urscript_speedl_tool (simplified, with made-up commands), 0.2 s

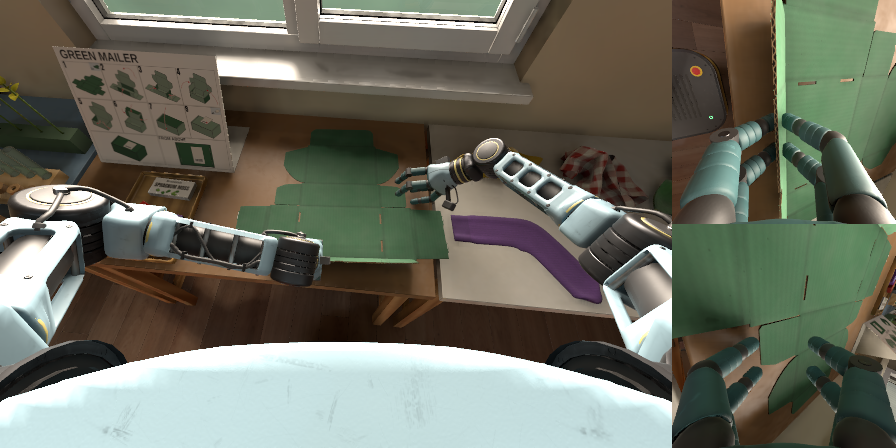R 195 621 430, -66 74 13, -75 -66 -4, 50, tips 19 -34 131, 19 33 131, -19 33 131, -19 -33 131. L -59 608 230, 2 93 37, 5 -37 93, 0, tips 19 3 130, 19 -10 130, -19 -9 130, -19 4 130. Base. Head 0 62. Camera 1444, 0 88 47, 100 0 0

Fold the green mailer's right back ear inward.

right: speedl(in_tool([0.000, 0.000, 0.000, 0.00, 0.00, 0.00]), a=5)
right: rq_move(140)
right: set_thumb([0.000, 0.000, 0.000])
right: set_index([0.000, 0.000, 0.000])
right: set_middle([0.000, 0.000, 0.000])
right: set_ring([0.000, 0.000, 0.000])
left: speedl(in_tool([0.020, 0.008, -0.010, -0.02, -0.38, -0.15]), a=5)
left: rq_move(255)
left: set_thumb([0.000, 0.000, 0.000])
left: set_index([0.000, 0.000, 0.000])
left: set_middle([0.000, 0.000, 0.000])
left: set_ring([0.000, 0.000, 0.000])
set_base([0.000, 0.000, 0.00])
set_head([0.00, 0.00])
